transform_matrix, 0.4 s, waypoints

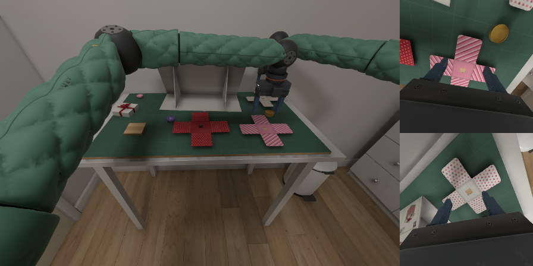R 923 -366 87, 0 1 -100, -38 -93 -1, 70. L 691 -288 87, 0 0 -100, 1 -100 0, 83. Base. Head -1 39. Camera 149 -6 413, 77 -1 -64, -1 -100 0
right matrix: 0.926 -0.377 0.003 0.923 -0.377 -0.926 0.007 -0.366 0.000 -0.008 -1.000 0.087; gripper: 0.070
left matrix: 1.000 0.006 -0.002 0.691 0.006 -1.000 -0.002 -0.288 -0.002 0.002 -1.000 0.087; gripper: 0.083
base: 0.000 0.000 0.000
head: -0.015 0.679

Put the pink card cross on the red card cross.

right matrix: 1.000 0.004 0.003 0.959 0.004 -1.000 0.007 -0.369 0.003 -0.007 -1.000 0.088
left matrix: 1.000 0.006 -0.002 0.692 0.006 -1.000 -0.002 -0.288 -0.002 0.002 -1.000 0.087
